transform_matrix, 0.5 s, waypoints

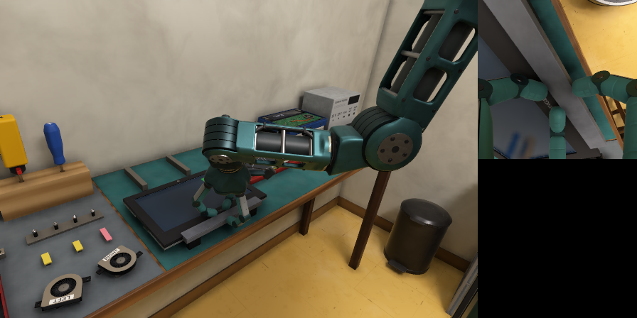R 371 184 855, 11 0 -99, -51 86 -6, 29, tips 0 -21 135, 23 13 137, -18 11 135. Base. Camera -26 534 1269, 64 -63 -45, -68 -73 6
matrix: -0.853 -0.509 0.115 0.371 -0.512 0.859 0.000 0.184 -0.099 -0.059 -0.993 0.855; gripper: 0.029; thumb: 0.000 -0.021 0.135; index: 0.023 0.013 0.137; middle: -0.018 0.011 0.135
base: 0.000 0.000 0.000

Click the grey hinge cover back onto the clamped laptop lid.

matrix: -0.854 -0.508 0.112 0.373 -0.510 0.860 0.013 0.184 -0.103 -0.046 -0.994 0.852; gripper: 0.014; thumb: 0.000 -0.018 0.133; index: 0.009 0.006 0.128; middle: -0.008 0.009 0.130
